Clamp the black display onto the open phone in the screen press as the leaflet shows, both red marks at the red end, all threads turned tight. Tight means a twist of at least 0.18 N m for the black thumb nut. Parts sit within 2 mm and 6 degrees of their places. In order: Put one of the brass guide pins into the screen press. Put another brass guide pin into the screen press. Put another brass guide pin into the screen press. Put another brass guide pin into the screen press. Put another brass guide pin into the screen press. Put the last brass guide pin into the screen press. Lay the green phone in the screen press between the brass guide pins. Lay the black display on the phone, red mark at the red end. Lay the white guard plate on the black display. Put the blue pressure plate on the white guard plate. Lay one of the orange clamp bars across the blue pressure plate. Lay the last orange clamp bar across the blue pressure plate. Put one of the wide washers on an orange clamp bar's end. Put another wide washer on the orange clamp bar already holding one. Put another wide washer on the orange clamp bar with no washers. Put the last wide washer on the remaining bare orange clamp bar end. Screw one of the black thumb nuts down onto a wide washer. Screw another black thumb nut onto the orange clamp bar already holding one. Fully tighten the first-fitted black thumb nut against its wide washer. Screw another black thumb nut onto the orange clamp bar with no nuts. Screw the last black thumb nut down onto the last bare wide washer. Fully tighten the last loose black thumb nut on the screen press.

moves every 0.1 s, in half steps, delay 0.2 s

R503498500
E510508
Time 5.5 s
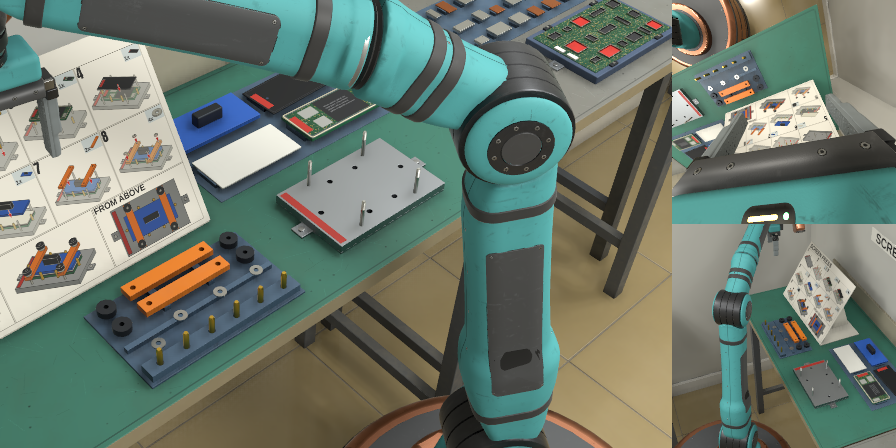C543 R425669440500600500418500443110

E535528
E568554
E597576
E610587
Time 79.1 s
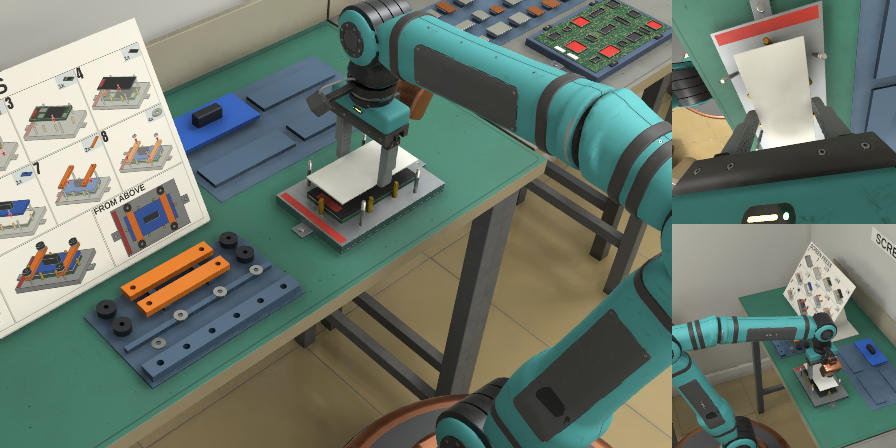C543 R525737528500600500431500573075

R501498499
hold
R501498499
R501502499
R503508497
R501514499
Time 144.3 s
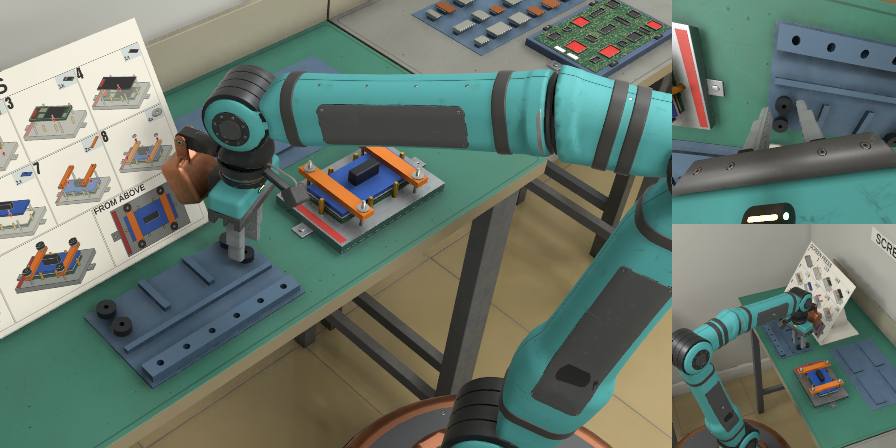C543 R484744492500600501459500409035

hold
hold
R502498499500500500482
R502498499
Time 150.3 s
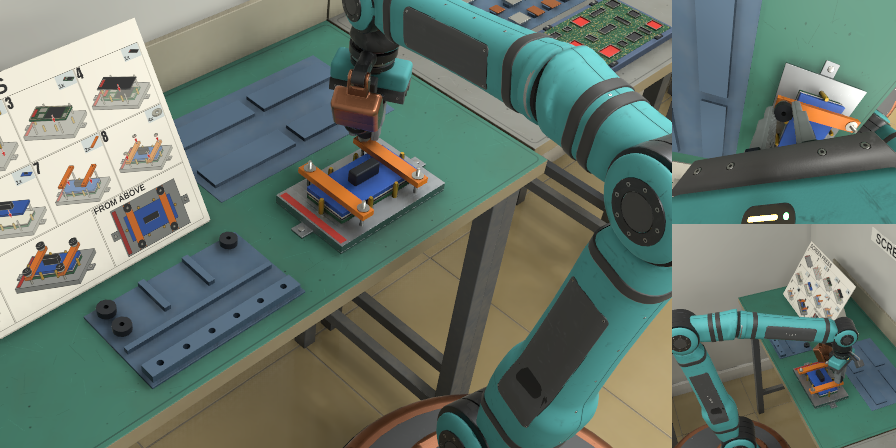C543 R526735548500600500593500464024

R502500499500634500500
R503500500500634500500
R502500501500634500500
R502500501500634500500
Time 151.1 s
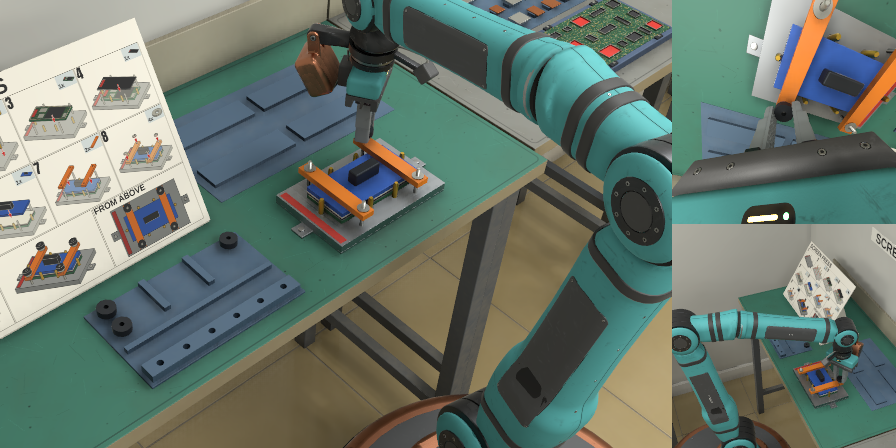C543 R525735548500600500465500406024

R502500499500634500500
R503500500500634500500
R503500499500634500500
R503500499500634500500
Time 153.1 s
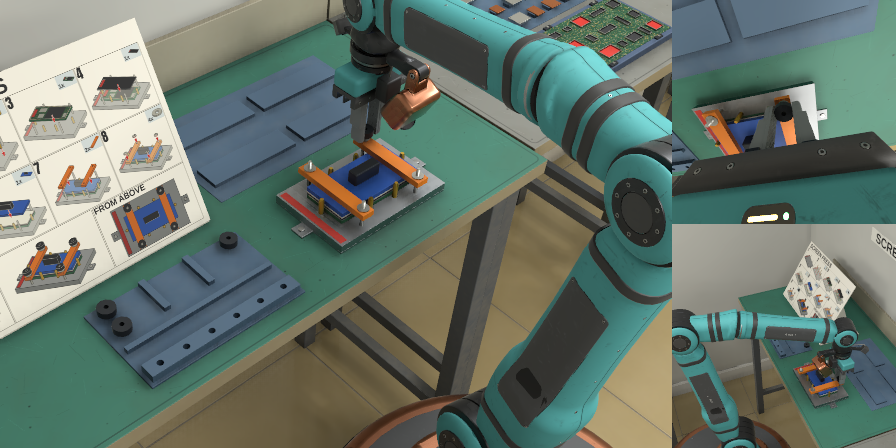C543 R526736548500600500573500568024

hold
hold
R501498499500456500510
R501498499500412500500
R501498499500380500500
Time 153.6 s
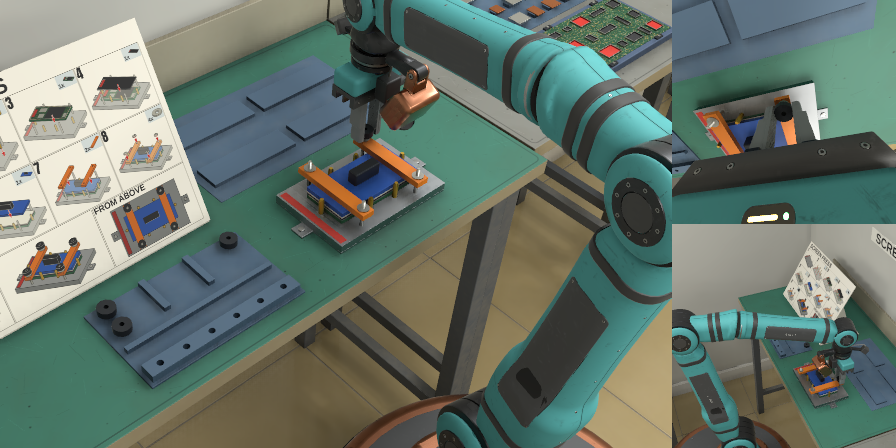C543 R526736548500600500573500568024

R502498499500370500500
R502498499500366500500
R500498500500366500500
R500498498502366500500
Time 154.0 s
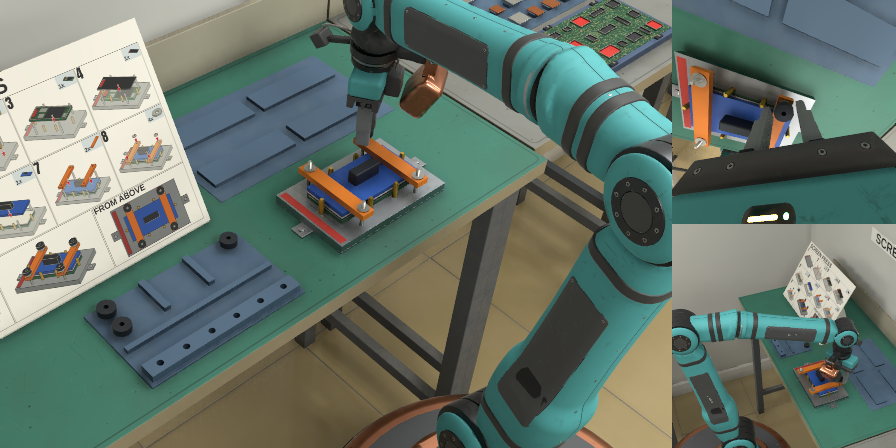C543 R526736548500600500515500599034

R500498498502366500500
R501498498502366501500
R501498498500366500500
R501498499500366500500
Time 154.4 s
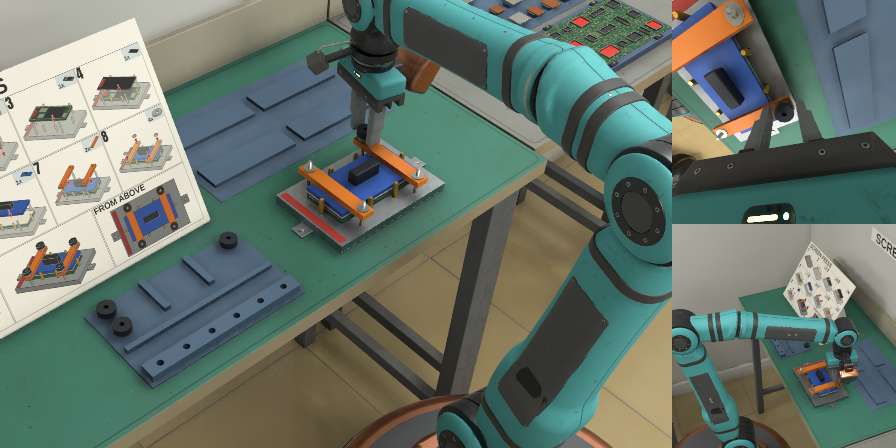C543 R526736548500600500440500580034

R502498499500366500500
R502498499500366500500
R501498498500366500500
R500498498500366500500
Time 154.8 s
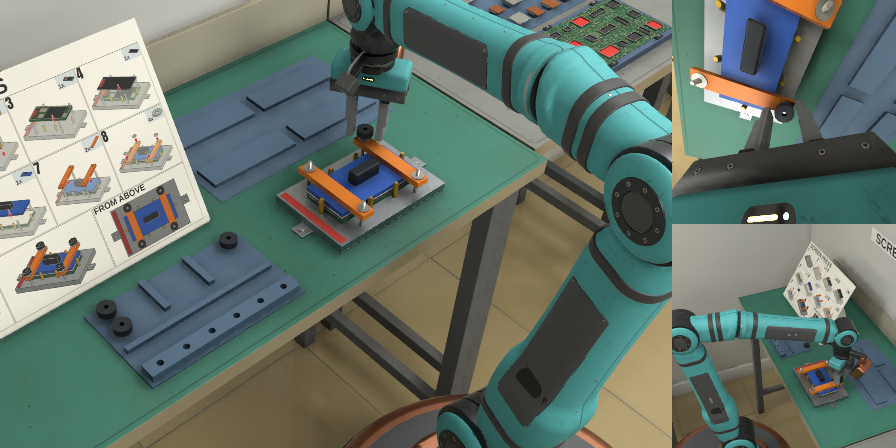C543 R526736548500600500401500514034

R500498498500366502500
R501498498499368502500
R501498498500368500500
R501498499500366500500
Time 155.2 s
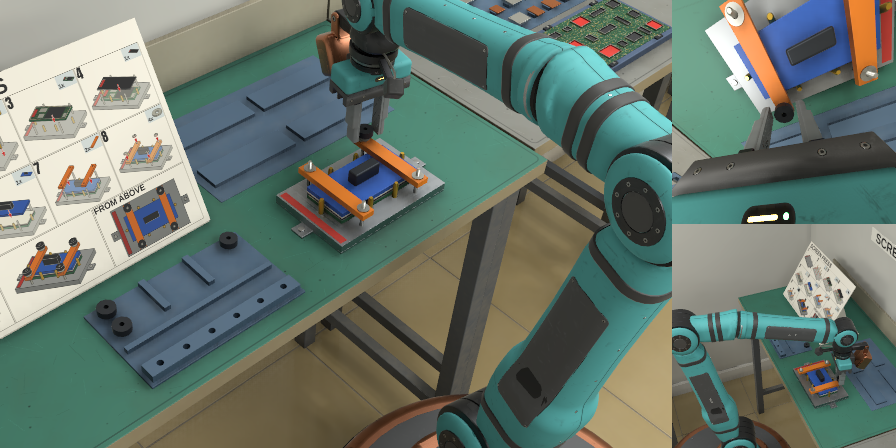C543 R526736548500600500420500440034

R502498499500366500500
R502498499500366500500
R502498500500366500500
R500498500500366500500
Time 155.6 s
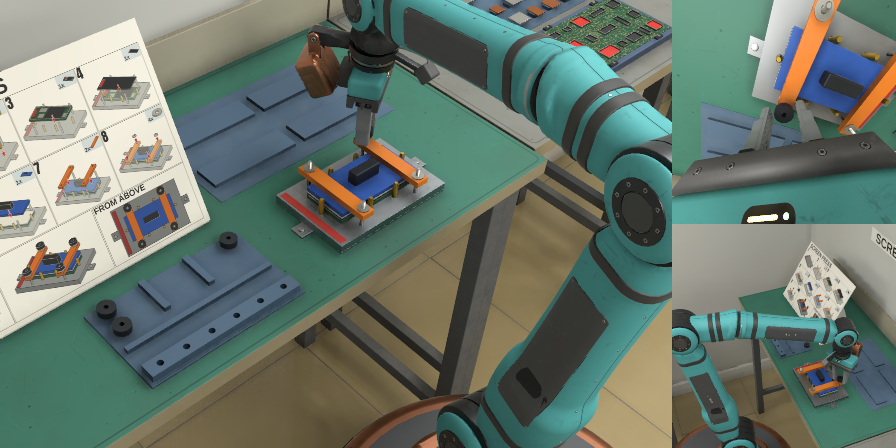C543 R526736548500600500485500401034

R500498500500366500500
R501498498500366500500
R501498498500366500500
R501498499500366500500
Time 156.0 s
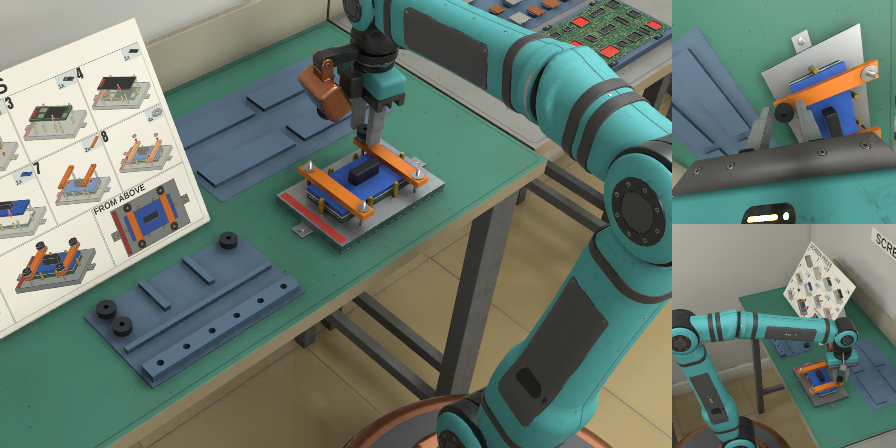C543 R526736548500600500560500420034

R502498499500374500500
R501498497500410500500
hold
R500498498
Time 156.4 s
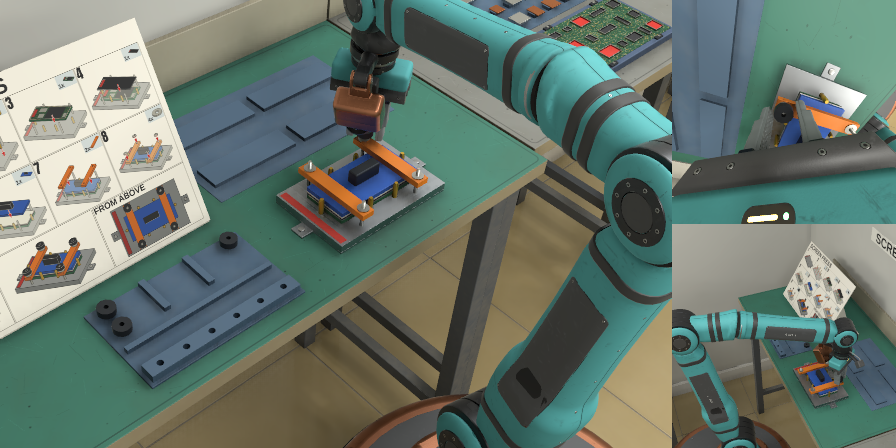C543 R526736548500600500599500483034

R500498500500496500485
hold
hold
hold
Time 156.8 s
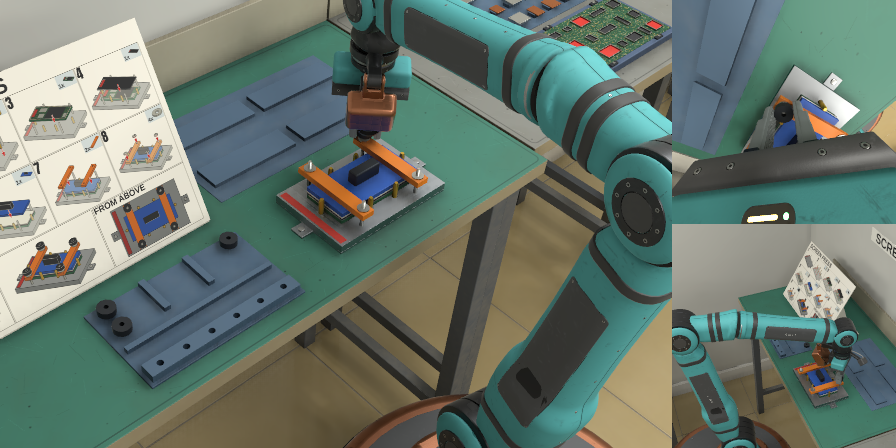C543 R526736548500600500600500496024

R502498498500508500500
R502498498500544500500
R502498498500586500500
R502498498500616500500
R501498498500630500500
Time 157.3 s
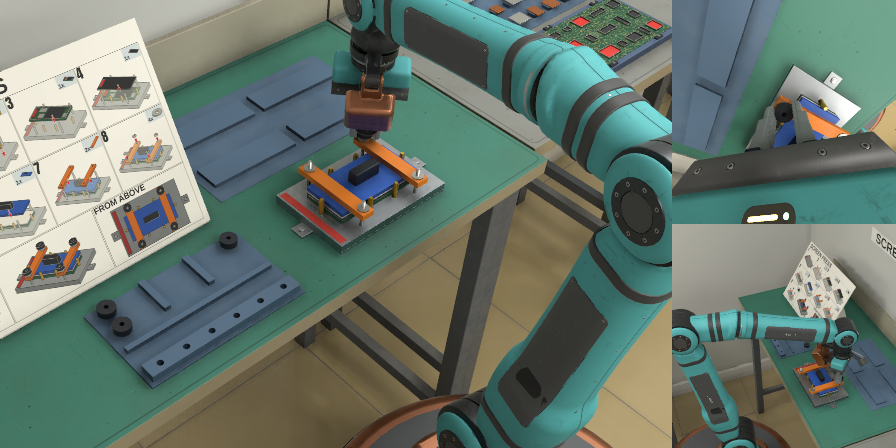C543 R526736548500600500599500489024

R502498499500632500500
R502498499500634500500
R501498499500634500500
R501498498500634500500
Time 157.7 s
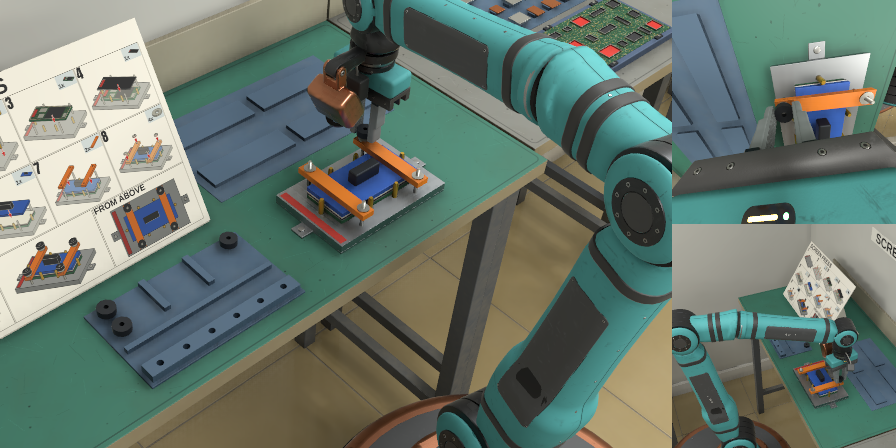C543 R526736548500600500568500427024

R501498498500634500500
R500498498500634500500
R502498500500634500500
R502498500500634500500
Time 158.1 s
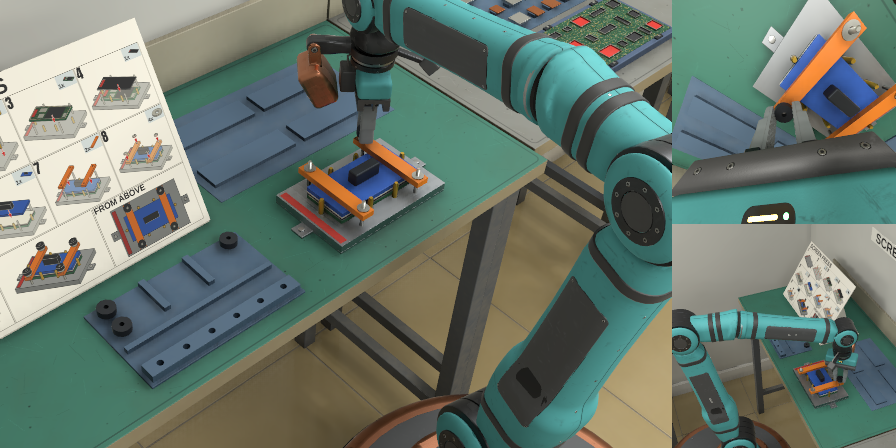C543 R526736548500600500497500400024

R502498499500634500500
R502498499500634500500
R501498499501634501500
R501498498502634501500
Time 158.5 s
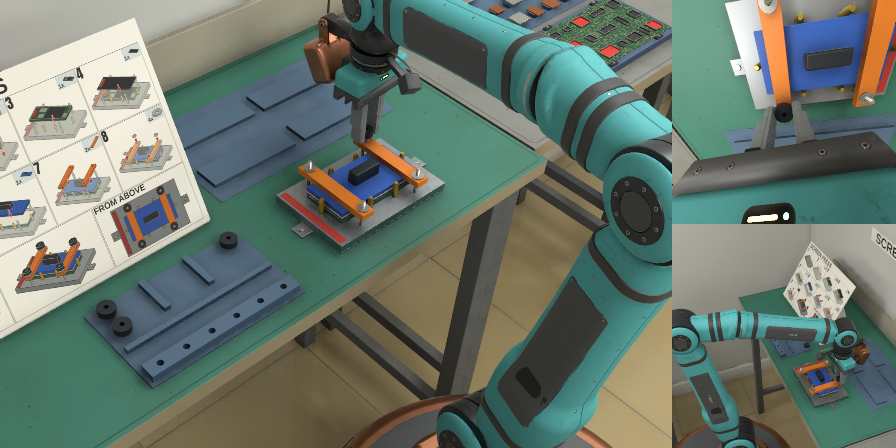C543 R526736548500600500427500432024

R502498501502634501500
R502498500500634500500
R502498500500634500500
R502498500500634500500
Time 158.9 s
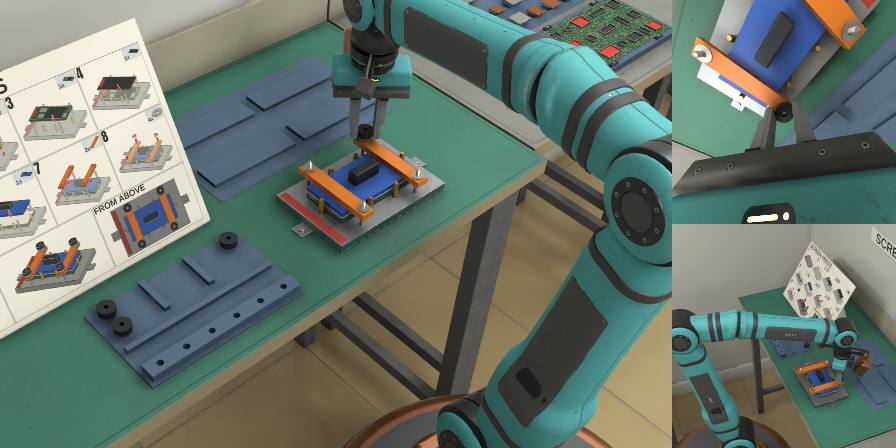C543 R526736548500600500400500504024

R502498499500634500500
R502498499500632500500
R501498499500632500500
R503498499498634499500
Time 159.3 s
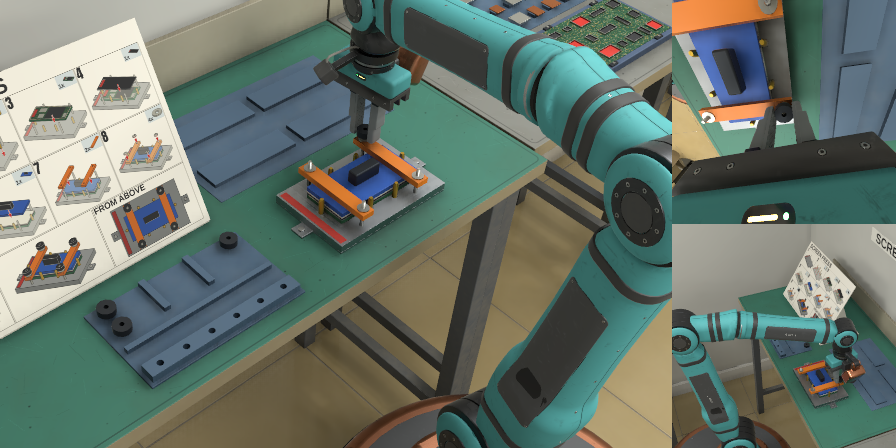C543 R526736548499600500432500573024

R503498499498634499500
R502498498498634500500
R502498500500634500500
R502498500500626500500
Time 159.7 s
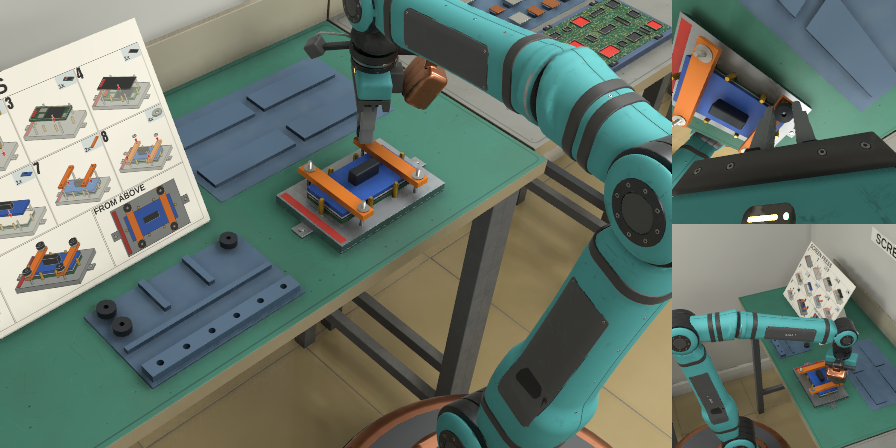C543 R526736548500600500503500600024

R502498499500590500500
R502498499500548500500
hold
hold
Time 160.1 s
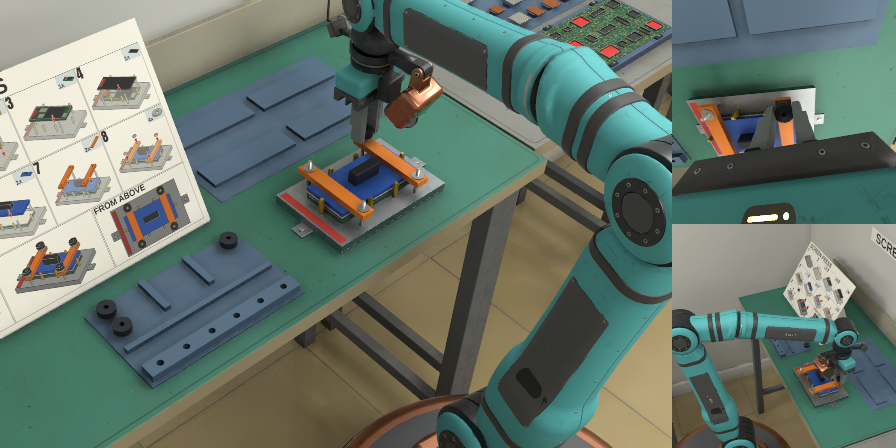C543 R526736548500600501568500573024

hold
hold
R501498499500458500510
R501498499500414500500
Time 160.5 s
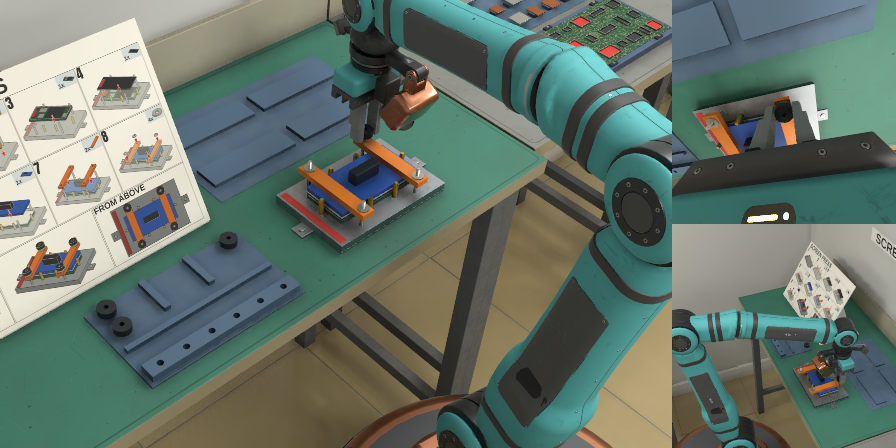C543 R526736548500600500573500568024

R501498499500380500500
R502498499500370500500
R502498499500366500500
R501498498500366500500
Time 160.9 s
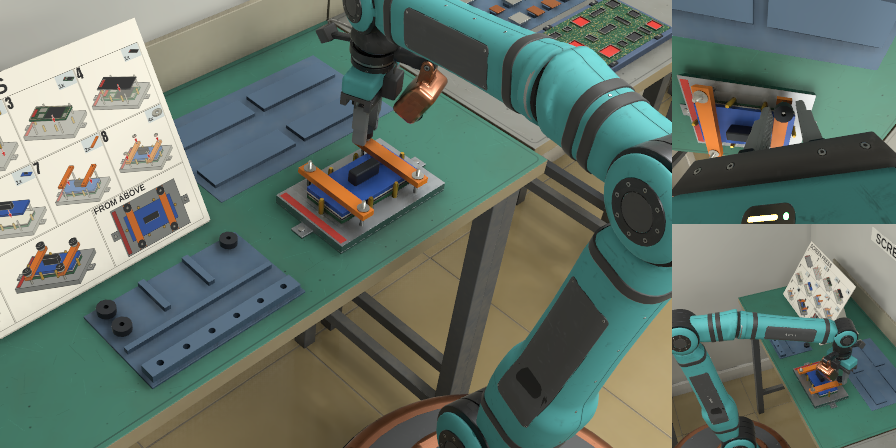C543 R526736548500600500534500594034

R500498498500366500500
R500498498500366500500
R501498498500366500500
R501498498502366501500
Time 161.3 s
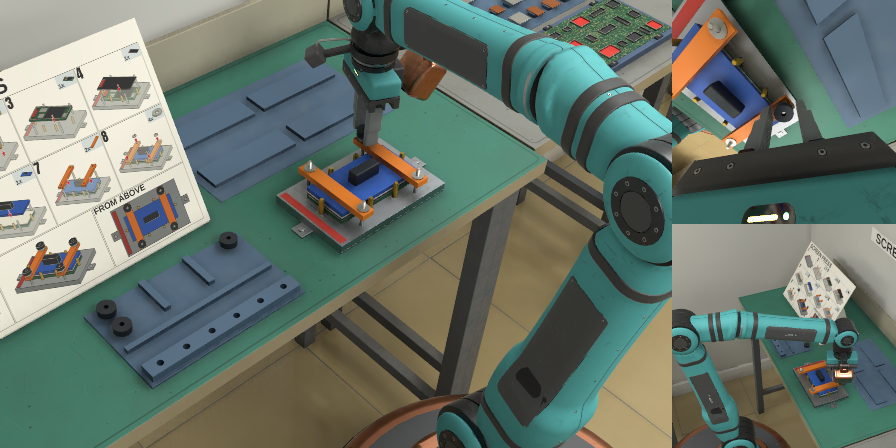C543 R526736548500600500457500590034

R501498499501366501500
R502498499501366502500
R502498499500366500500
R501498498502366500500
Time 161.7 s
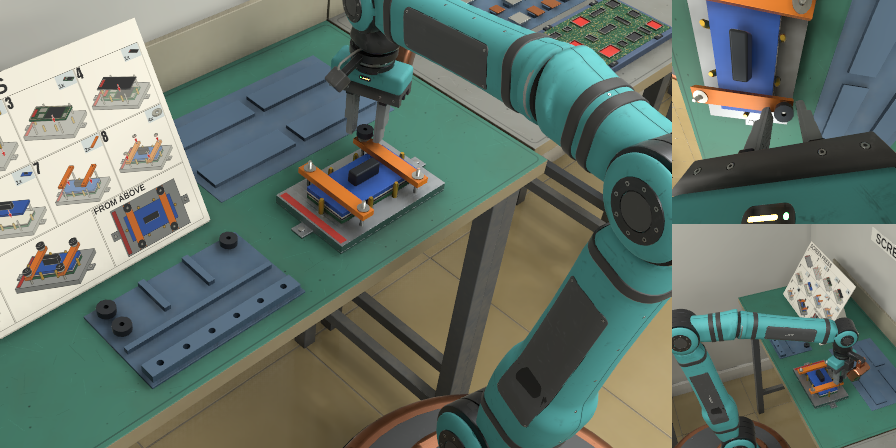C543 R526736548500600500406500533034

R500498498502366500500
R500498498500368500500
R501498498500368500500
R501498498500366500500
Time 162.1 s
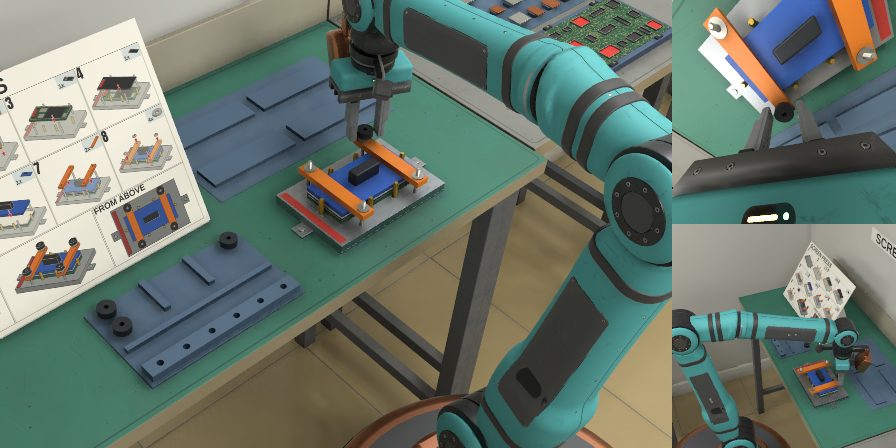C543 R526736548500600500410500457034

R501498499500366500500
R502498499500366500500
R502498499500366500500
R502498500500366500500
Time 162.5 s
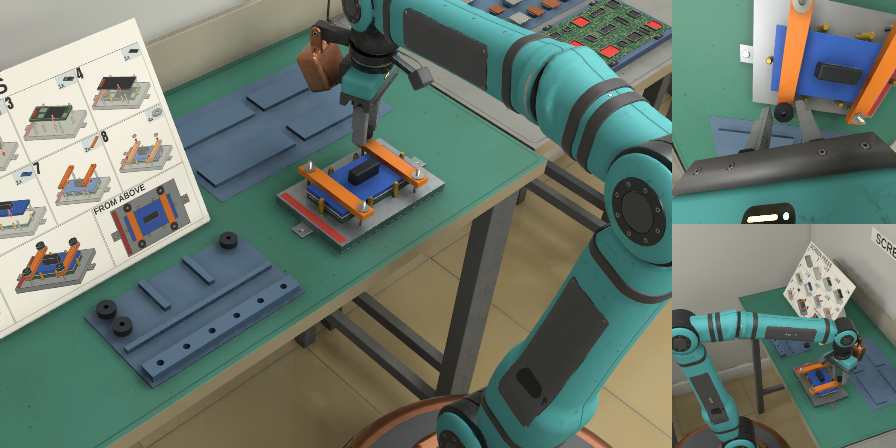C543 R526736548500600500466500406034

R502498498500366500500
R500498498500366500500
R501498498500366500500
R501498498500368500500
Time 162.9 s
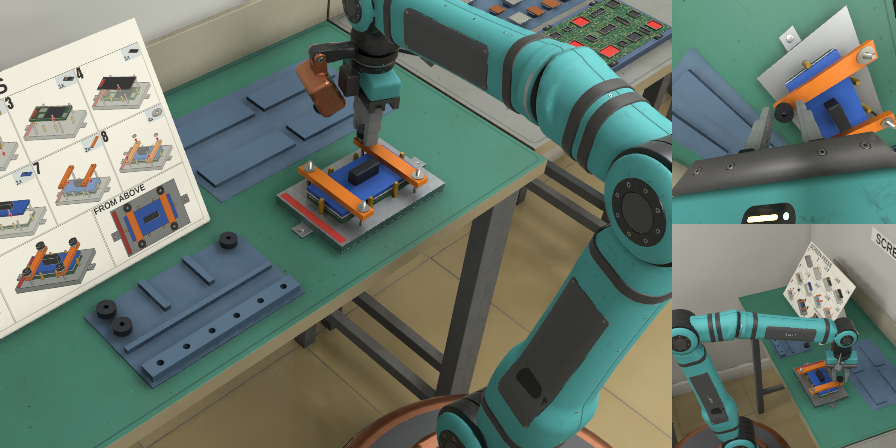C543 R526736548500600501543501410034

R501498499500368500500
R502498499499374498500
R500498500499410498500
R500498500500450500500
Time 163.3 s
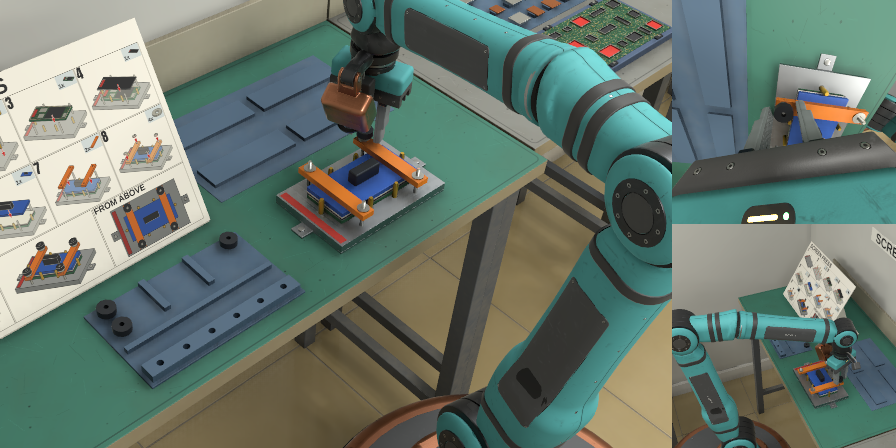C543 R526736548499600500594501466034

hold
R502498498500496500485
hold
hold
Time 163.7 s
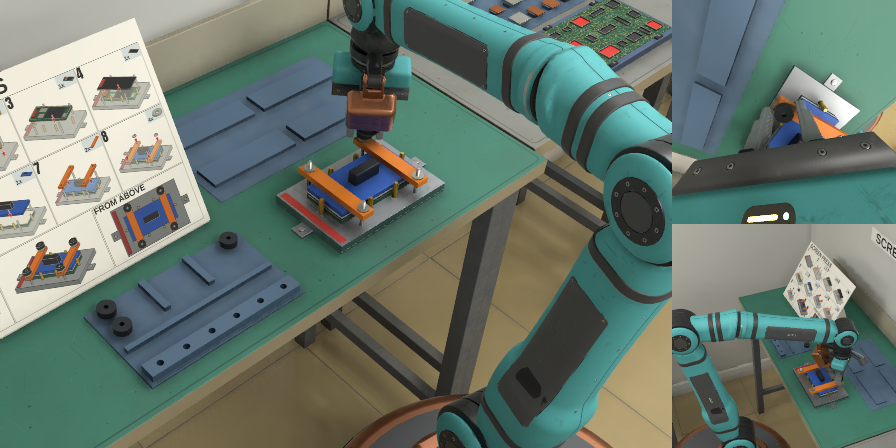C543 R526736548500600500600500496034

hold
R502498498500508500500
R502498498500544500500
R502498498500586500500
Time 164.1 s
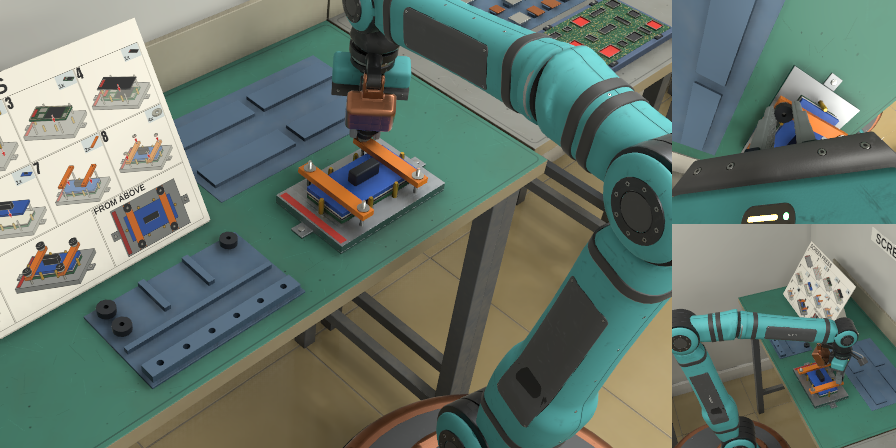C543 R526736548500600500600500496024

R502498498500616500500
R501498498500630500500
R501498497500632500500
R500498497500634500500
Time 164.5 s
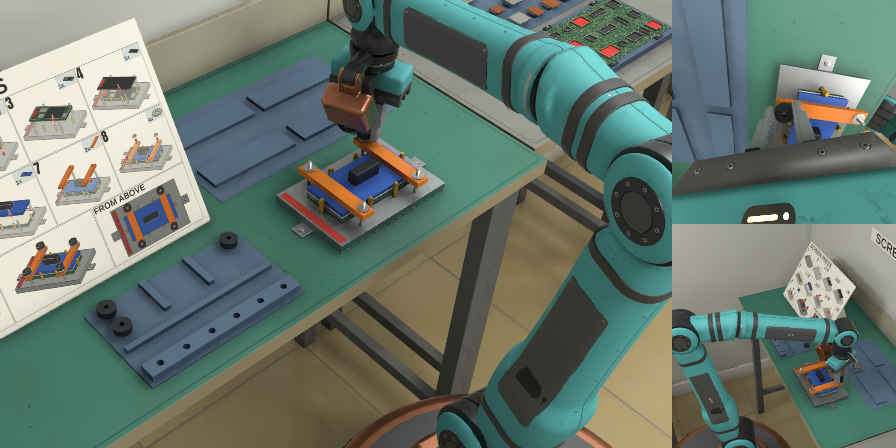C543 R526736548500600500586500450024

R501498499500634500500
R501498498500634500500
R501498498500634500500
R500498498500634500500
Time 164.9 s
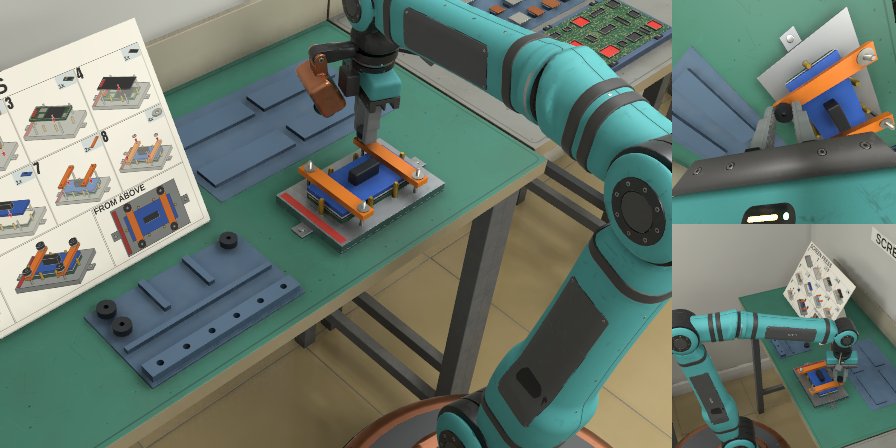C543 R526736548500600500526500403024

R500498500500634500500
R500498500500634500500
R500498500501634502500
R500498500503634500500
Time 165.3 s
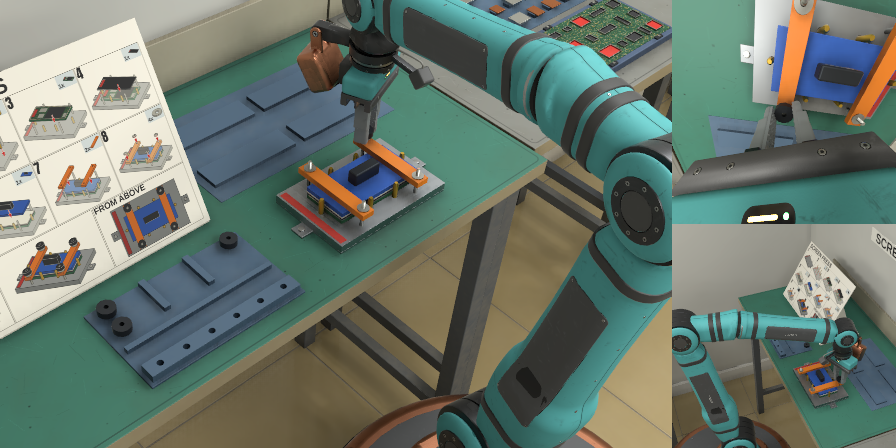C543 R526736548500600500450500414024

R500498500503634500500
R500498500500634500500
R502498501500634500500
R502498500500634500500
